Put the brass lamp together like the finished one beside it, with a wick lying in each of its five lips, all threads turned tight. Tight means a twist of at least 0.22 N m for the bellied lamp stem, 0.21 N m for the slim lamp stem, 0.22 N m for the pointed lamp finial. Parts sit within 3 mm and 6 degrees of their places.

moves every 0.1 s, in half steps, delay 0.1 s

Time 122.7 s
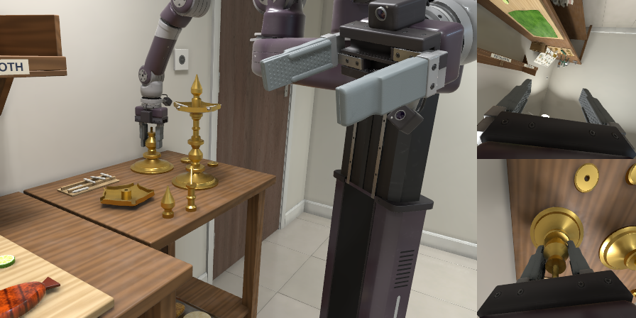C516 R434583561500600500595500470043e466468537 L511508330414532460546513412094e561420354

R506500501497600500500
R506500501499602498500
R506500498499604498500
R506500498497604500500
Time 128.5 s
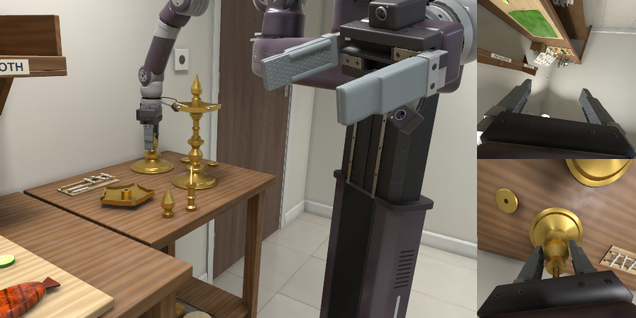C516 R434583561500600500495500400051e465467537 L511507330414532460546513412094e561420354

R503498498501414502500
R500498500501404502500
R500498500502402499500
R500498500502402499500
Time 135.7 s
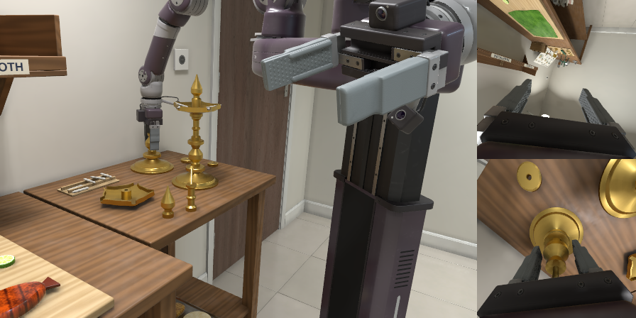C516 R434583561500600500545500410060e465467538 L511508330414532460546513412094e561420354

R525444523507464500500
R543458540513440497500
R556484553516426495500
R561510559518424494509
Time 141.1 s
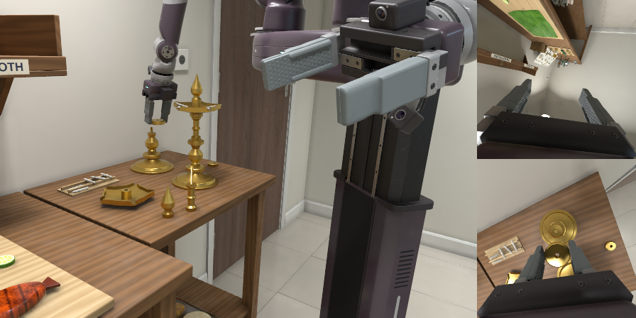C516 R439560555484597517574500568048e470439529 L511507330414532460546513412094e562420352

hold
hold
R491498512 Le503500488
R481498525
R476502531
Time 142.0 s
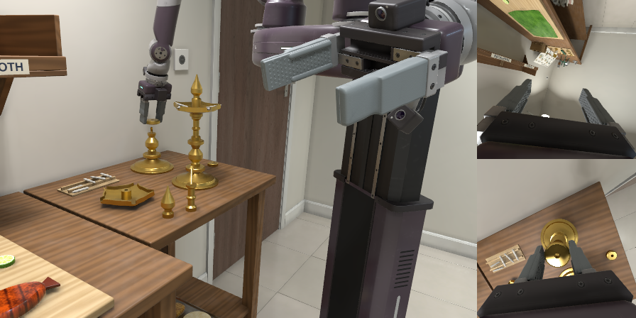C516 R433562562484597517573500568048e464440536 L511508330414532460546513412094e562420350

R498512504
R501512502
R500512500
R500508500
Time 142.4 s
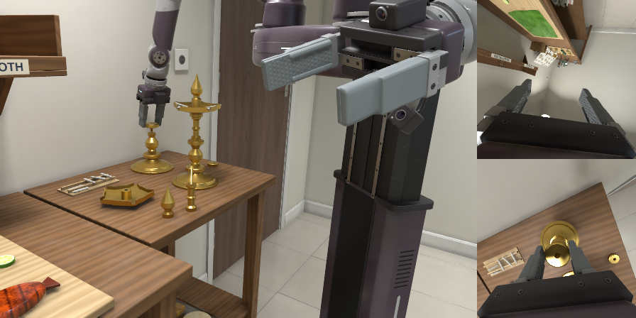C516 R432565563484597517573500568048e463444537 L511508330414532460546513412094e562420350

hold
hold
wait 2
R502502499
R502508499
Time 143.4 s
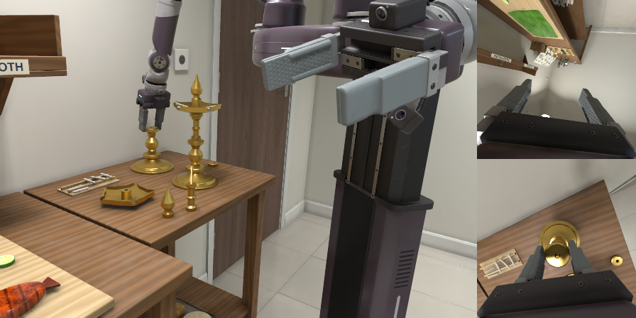C516 R432569563484597517573500568048e463447537 L511507330414532460546513412094e562420350

hold
R500500500500500500515
hold
hold
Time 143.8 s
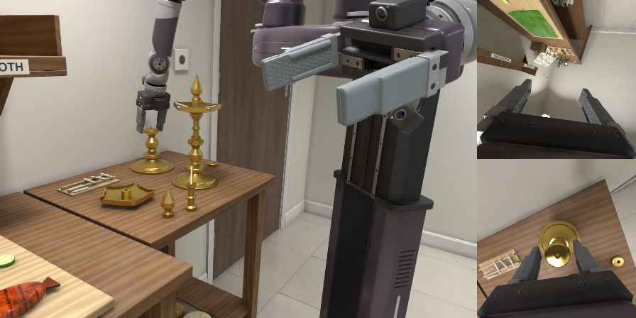C516 R432569563484597517573500568063e463448537 L511508330414532460546513412094e562420350

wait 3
R502468496
R502438489
R496422462
R494426429
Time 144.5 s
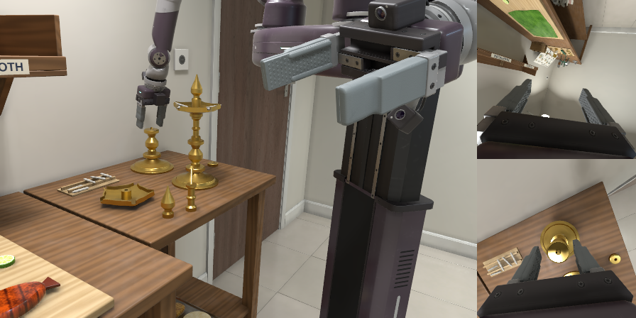C516 R432563563484597517573500568063e463442536 L511507330414532460546513412094e562420350

R490446402
R488472389
R489492383
R490502382
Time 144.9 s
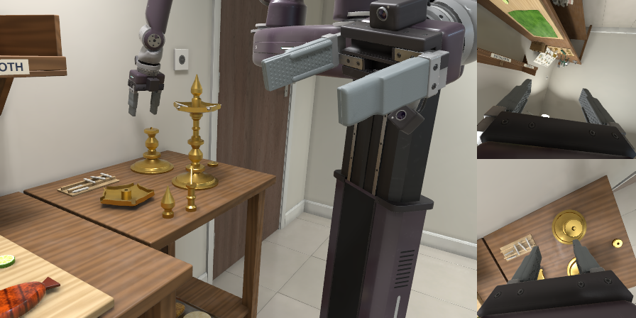C516 R429552545484597518574500568063e464432522 L511508330414532460546513412094e562420350

R497508381
R507510384
R524510386
R539512390498498501500
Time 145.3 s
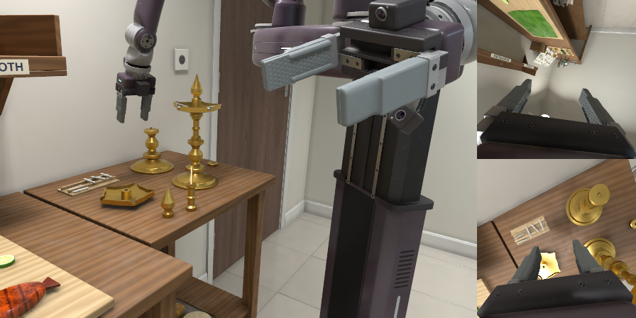C516 R428553521484597518574499568063e466434505 L511508330414532460546513412094e562420350

R555512397499492506500
R566512409500484507500
R571510428503480508500e577510459
R570508447504478509500e556500465
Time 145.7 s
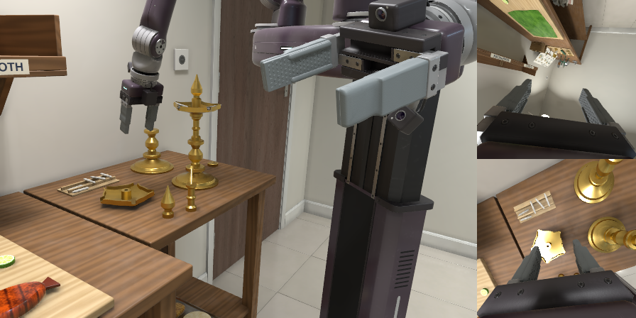C516 R438556500480596519570500572063e478436491 L511508330414532460546513412094e562420350

R573508454504478509500e535494463
R582510450507476510500e525494451
R590516444508472511500e523504435
R593520441507474512500e527514417
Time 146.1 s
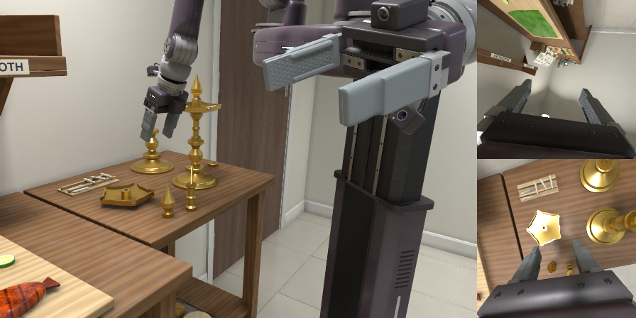C516 R453557489470593520557501582063e487436483 L511508330414532460546513412094e562420350

R588524448506478511500e529528413
R568534463505486506500e522538420
R541536478502492503500e511540442
R520524493
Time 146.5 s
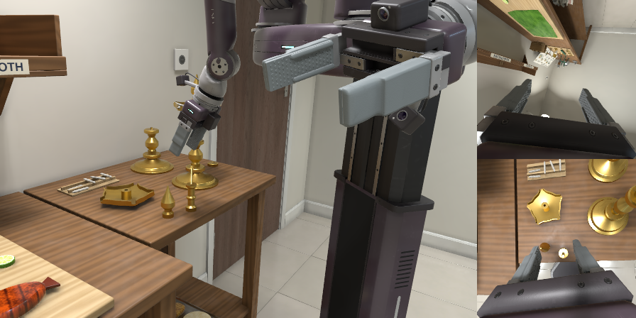C516 R470562478460590520544500590063e492441465 L511508329414532460546513412094e562420350

hold
hold
hold
hold
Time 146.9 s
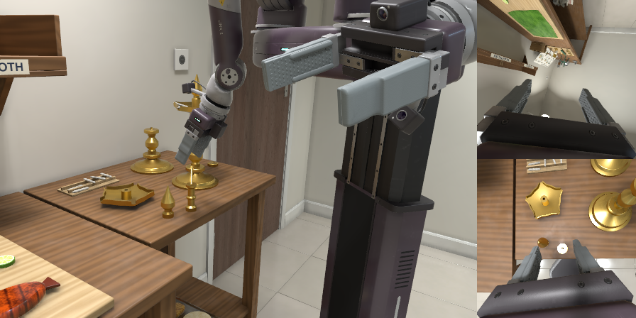C516 R473565477459589519543500590063e493444461 L511508330414532460546513412094e562420350

hold
hold
hold
hold
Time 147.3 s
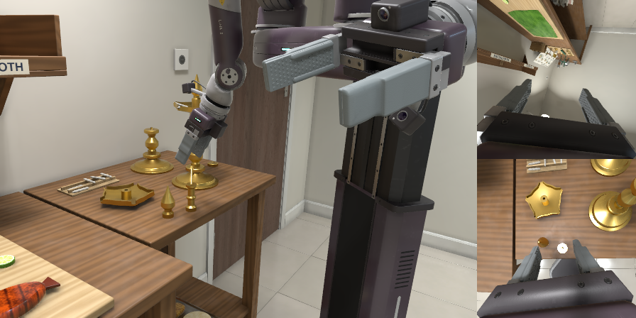C516 R473565477460589519543500590063e493444461 L511508330414532460546513412094e562420350

hold
R500500503
R498500504
hold
R500500503
hold
R500500503500500500481
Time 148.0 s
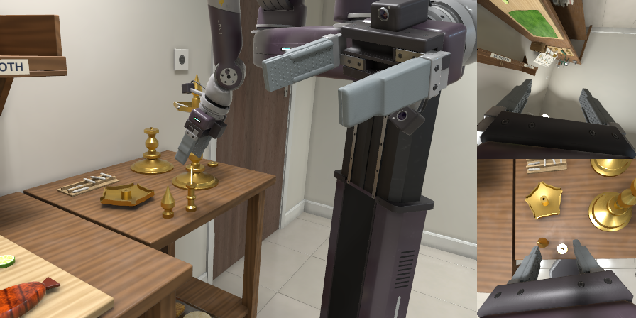C516 R472565477460589519543500590063e493444462 L511508330414532460546513412094e562420350

R501512504
R502530506e486532491 Le502500499
R502544509
R501552512
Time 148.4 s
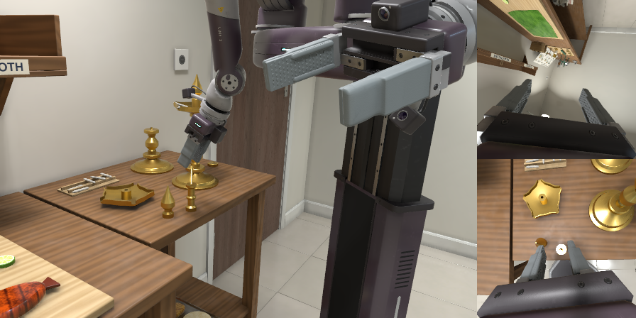C516 R473569478460589520543499590044e492447461 L511508330414532460546513412094e562420350

R501554512497500500500
R502552509e472558486 Le502500499
R502548506
R501544502
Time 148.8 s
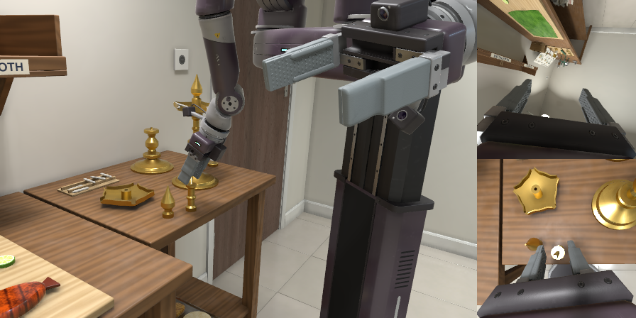C516 R473581480460590519543500590044e488459460 L511508330414532460546513412094e562420350

R500534500
R501522502
R500512503
hold
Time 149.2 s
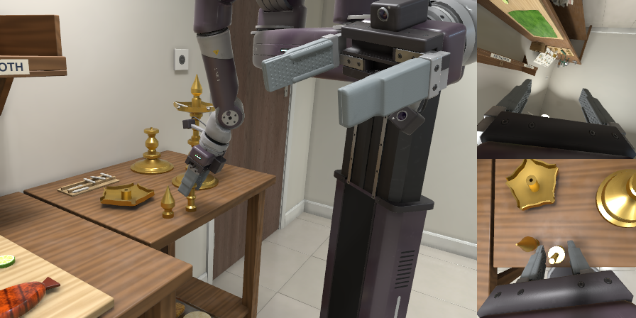C516 R473587480460590519543500590044e487467458 L511508329414532460546513412094e562420350

hold
hold
R501498502500500500460
R501498502500500500460
R501500502500500500490
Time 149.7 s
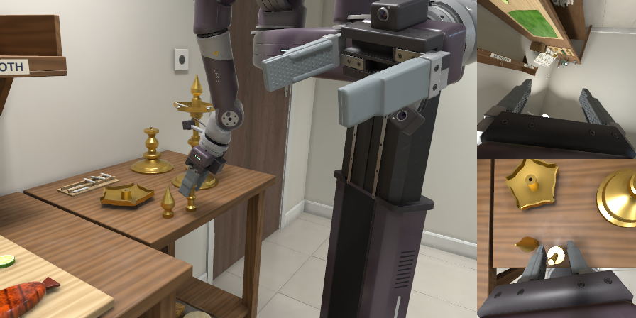C516 R473588480460590519543500590028e487468459 L511508329414532460546513412094e562420350

R500500503500498500490
R500500503500498500490
hold
hold
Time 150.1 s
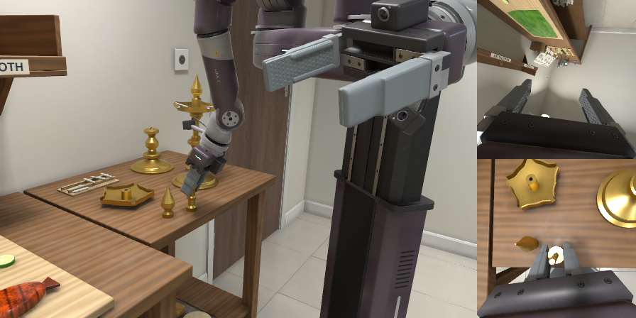C516 R473588480460590518542500591027e487468459 L511508329414532460546513412094e562420350

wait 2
R500468503500502500500
R496436505500504500500
R487410510500506500500
R476396518500510500500
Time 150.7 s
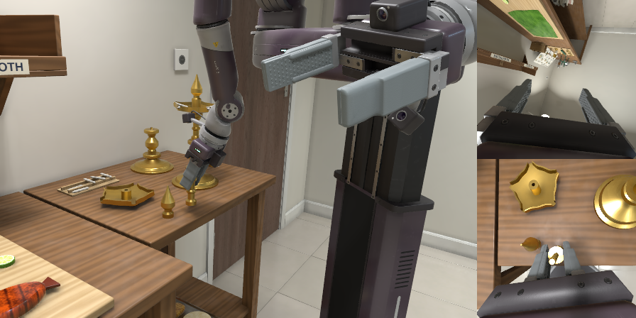C516 R473581480460590519543500590027e486461459 L511508330414532460546513412094e562420350

R456398528500512500500
R435412537500512500500
R418430545502512499500
R408446550503512500500
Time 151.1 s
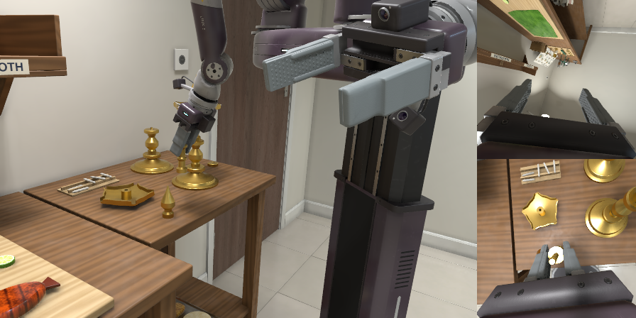C516 R464562484462590521549501587027e481440469 L511508330414532460546513412094e562420350

R402460557501512502500
R402468562501512502500
R410472574501512502500
R420472584501512502500
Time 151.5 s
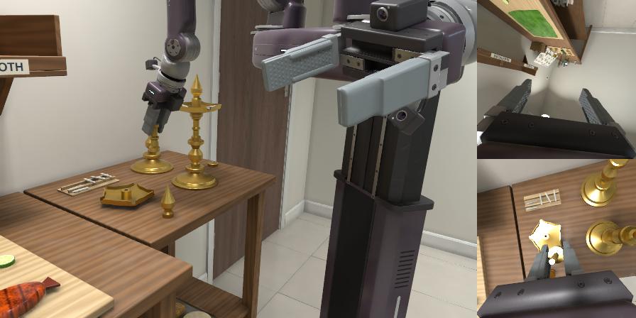C516 R445553495465590524557500582027e473431483 L511508330414532460546513412094e562420350

R441470598501512502500
R460470609501512502500e487480575
R482470615501512502500e497480578 Le500500500
R499472617501512502500
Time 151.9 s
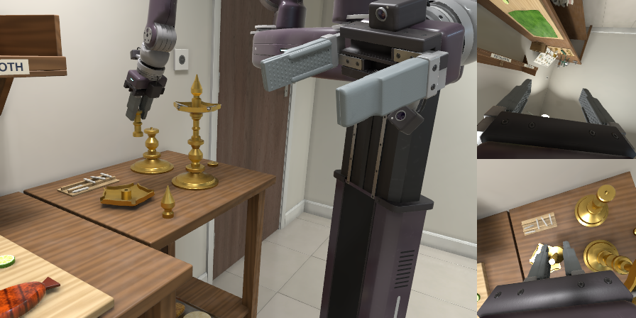C516 R432548515467590527563500577027e468428497 L511508330414532460546513412094e562420350

R515476619503512500500
R523478619503512500500
R527488618503512500500
R528502612501512502500
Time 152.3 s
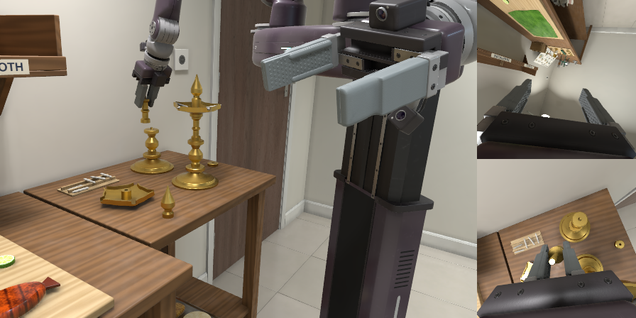C516 R434543538469590530569500572027e472425513 L511508330414532460546513412094e562420350

R522522584501510502500
R513534550503506500500
R506526521
hold
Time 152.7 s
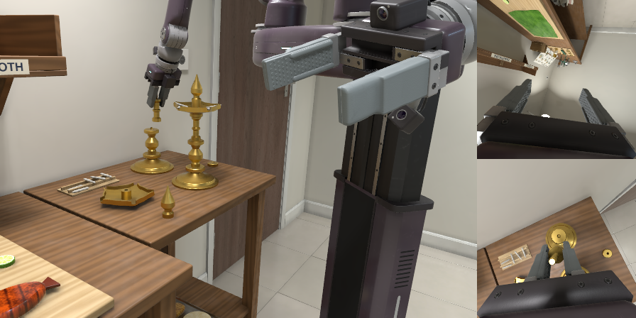C516 R438547556470590532574501567027e475430524 L511507330414532460546513412094e562420350

hold
R503498500
R503498500
hold
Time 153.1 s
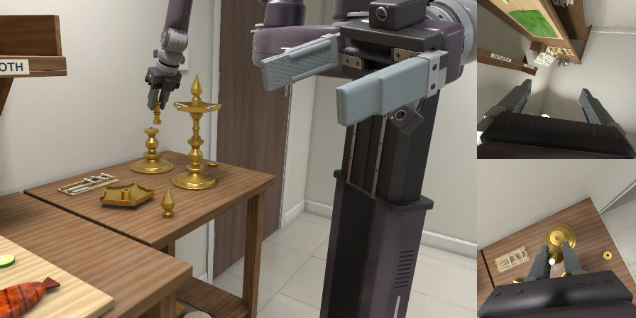C516 R438549556470590533574500567027e475431525 L511508330414532460546513412094e562420350

hold
hold
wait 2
R502496499
hold
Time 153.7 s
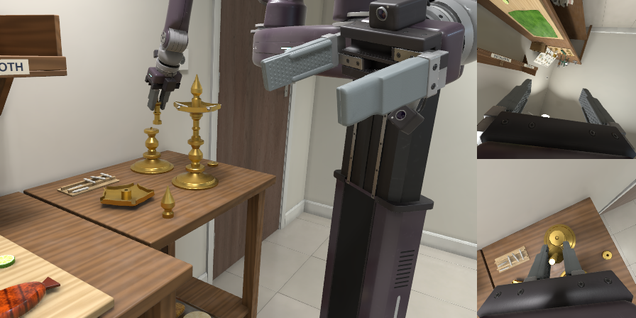C516 R438549556470590533574500567027e475431525 L511508330414532460546513412094e562420350

hold
R502498499
hold
R501498502
R493498510
R483498518
R479500521
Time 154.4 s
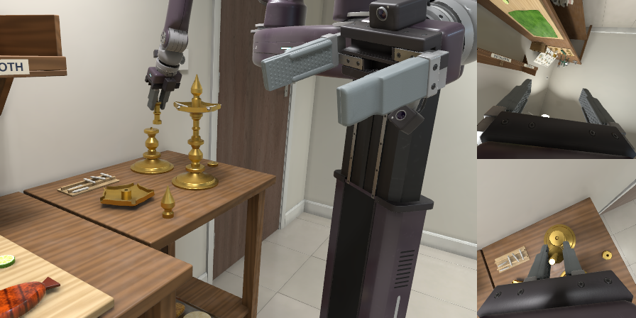C516 R438549557470590533574500567027e475431525 L511508330414532460546513412094e562420350

R478502524
R483506521
R488508514
R495510506
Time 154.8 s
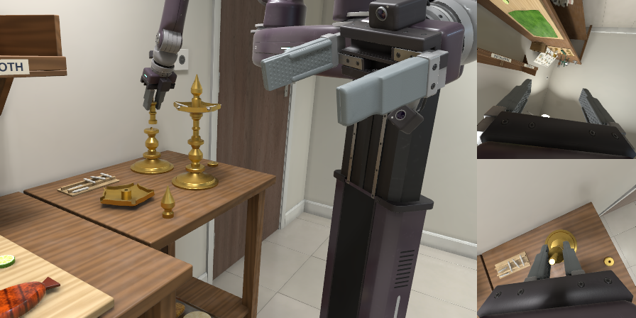C516 R433550562471590533574500567027e472433528 L511507330414532460546513412094e562420350

R497512502
R498512501
R500512500
R503506500
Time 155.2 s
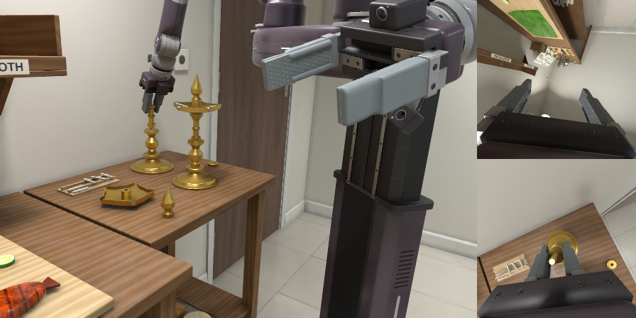C516 R432553563471590533574500567027e471436529 L511508330414532460546513412094e562420350

hold
hold
hold
hold
R502498499500500500500
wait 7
R502498499500500500515
hold
hold
hold
hold
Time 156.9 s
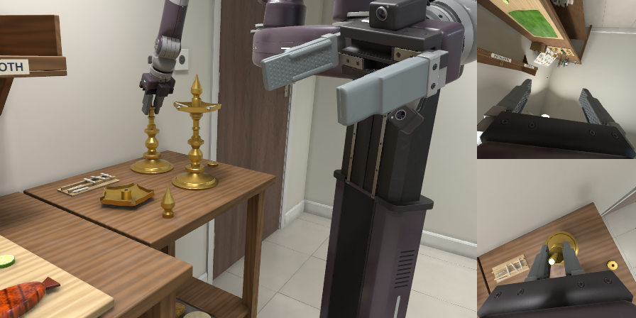C516 R432554563470590533574500567027e471437529 L511507330414532460546513412094e562420350

hold
hold
hold
hold
Re512508493 Le502500499
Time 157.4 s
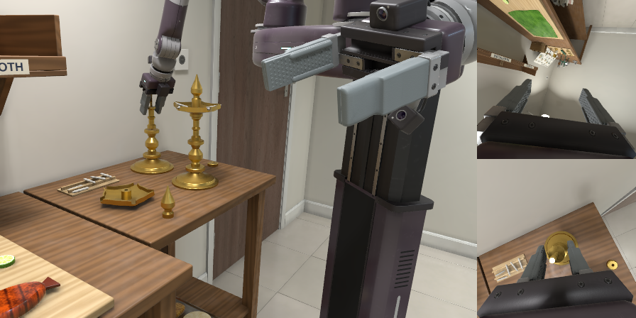C516 R432554563470590533574500567042e471437529 L511508330414532460546513412094e562420350

hold
hold
hold
R500500500
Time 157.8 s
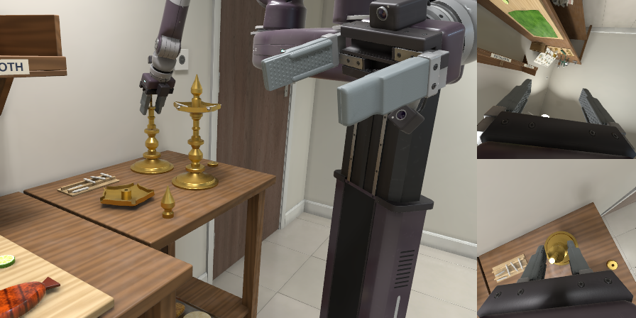C516 R432554563470590533574500567042e473438528 L511507330414532460546513412094e562420350

hold
hold
hold
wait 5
R500500500497500500500
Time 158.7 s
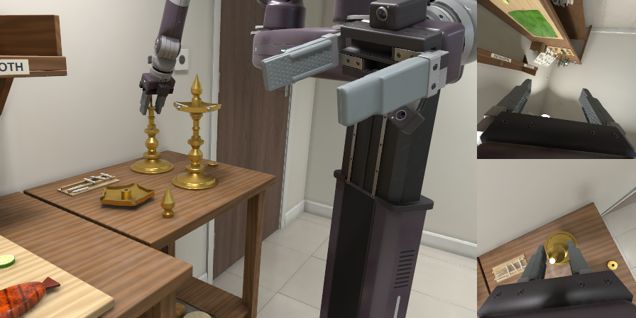C516 R432554563470590533574500567042e473438528 L511508330414532460546513412094e562420350

R502502499491502492500
R502506499483504485500e473490523
R503508498477506480500
R503506498474506479500
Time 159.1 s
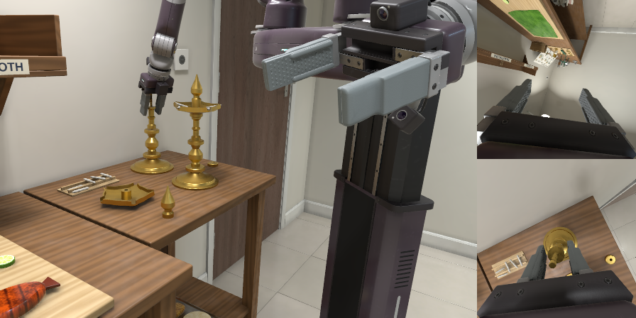C516 R432555563477594526576500565042e470437530 L511507330414532460546513412094e562420350

R509508496472508476500e508524507
R506506495468508474500e483510528
R504502495465508471500
R499502478457508473500
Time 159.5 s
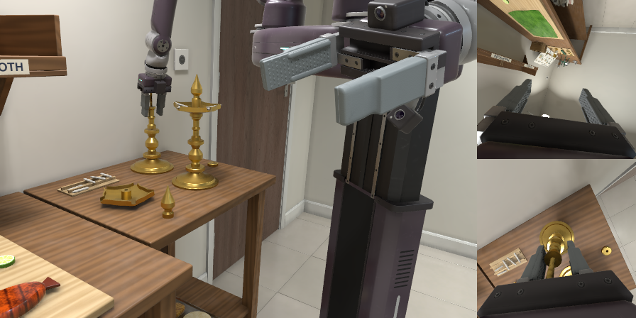C516 R434556565489597520579496561044e462434537 L511507330414532460546513412094e562420349

R494506462454504482500
hold
hold
hold
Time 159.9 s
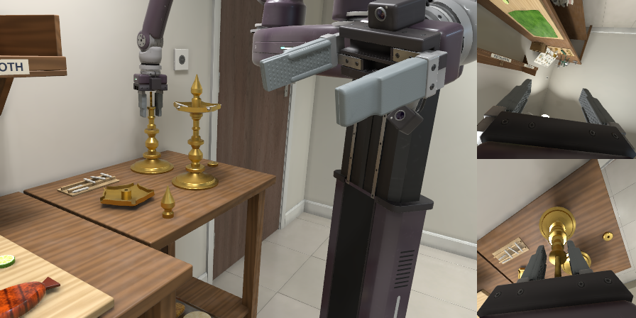C516 R434557561500600500580500559042e461438540 L511508330414532460546513412094e562420349

hold
hold
R500498500
hold
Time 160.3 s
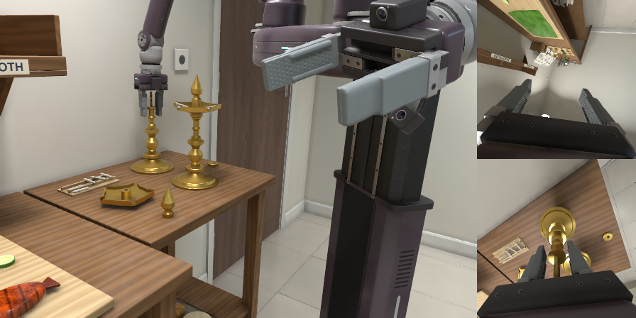C516 R434556561500600500580500560042e462438540 L511508330414532460546513412094e562420349

hold
hold
hold
hold
hold
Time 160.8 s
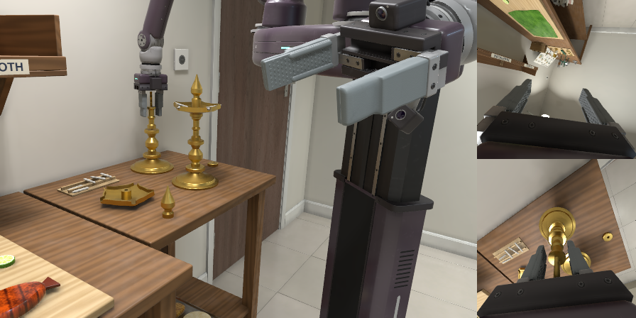C516 R434556561500600499580500560042e462438540 L511507330414532460546513412094e562420349

R503498500500502500482
R504498499500508500500
R504498499500542500500
R503498498499582498500
R503498498497602500500
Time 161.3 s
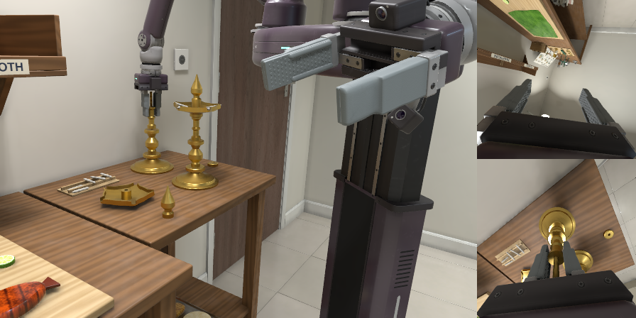C516 R434556561500600500587500549028e462438540 L511507330414532460546513412094e562420349

R503498498498606501500
R502498499500608500500
R504498499499606498500
R504498499497606500500
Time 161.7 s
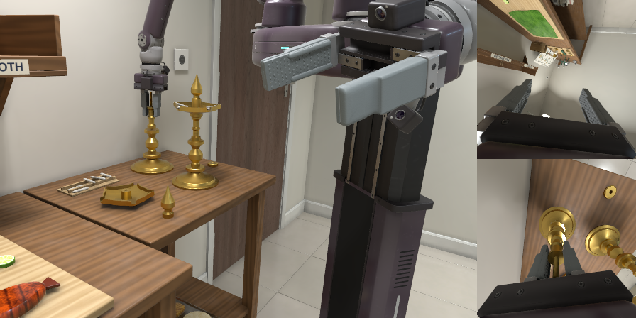C516 R434556561500600500597500476028e462438540 L511507330414532460546513412094e562420349

R504500499497606500500
R504500499499606498500
R504500499499608498500
R506500498498608501500
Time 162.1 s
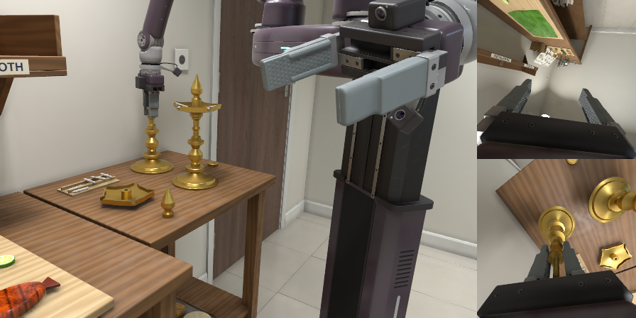C516 R434556561500600500553500415028e462438540 L511508330414532460546513412094e562420349

R505500496498608501500
R505500496497606500500
R505500496497606500500
R505498496497606500500
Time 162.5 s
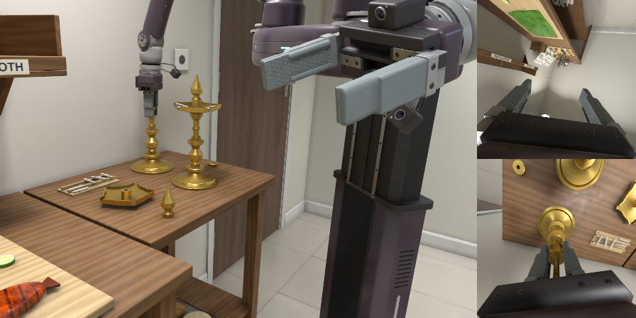C516 R434557562500600500478500402028e462438540 L511507330414532460546513412094e562420349

R505498496497606500500
R505498496497606500500
R505498496498606501500
R505498496498606501500
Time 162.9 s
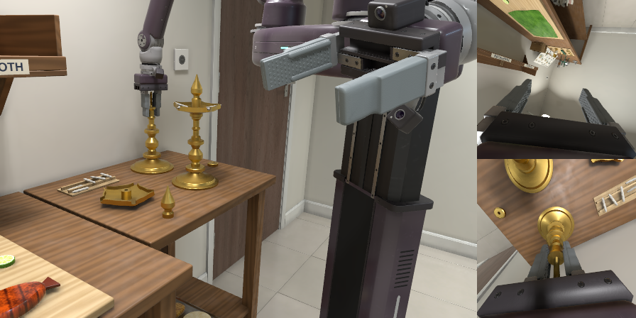C516 R434557562500600500417500445028e462438540 L511507330414532460546513412094e562420349

R504498495497606500500
R504498495497606500500
R504498495500608500500
R502498496500608500500
